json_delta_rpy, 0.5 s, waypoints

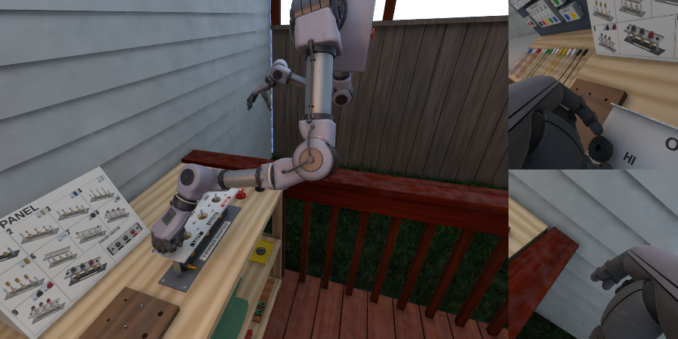R 399 -330 286, 0 0 -100, 100 0 0, 96, tips 15 -12 123, 26 105 124, 5 106 125, -16 106 122, -40 102 103. L 357 530 131, 0 -1 -100, -50 -87 1, 18, tips 15 -23 124, 22 -69 125, 5 -44 74, -11 -40 66, -27 -38 59. Base. Camera -85 947 686, 33 -80 -49, -93 -36 -4

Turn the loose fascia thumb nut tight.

{"right": {"position": {"x": 0.3, "y": 0.2, "z": 0.1}, "rotation": {"roll": 0.1, "pitch": 0.0, "yaw": 0.0}, "thumb": {"thumb_x": 0.0, "thumb_y": 0.1, "thumb_z": 0.0}}, "left": {"position": {"x": -1.1, "y": -4.8, "z": 0.2}, "rotation": {"roll": 1.0, "pitch": 0.0, "yaw": 65.4}, "thumb": {"thumb_x": 0.0, "thumb_y": 0.6, "thumb_z": 0.1}, "index": {"index_x": -0.4, "index_y": -0.1, "index_z": 0.0}, "middle": {"middle_x": 0.0, "middle_y": 0.0, "middle_z": 0.1}, "ring": {"ring_x": -0.3, "ring_y": -0.5, "ring_z": -0.4}, "little": {"little_x": -0.4, "little_y": -0.4, "little_z": -0.6}}, "base": {"forward": 0.1, "left": -0.1, "turn_left": 0.0}}
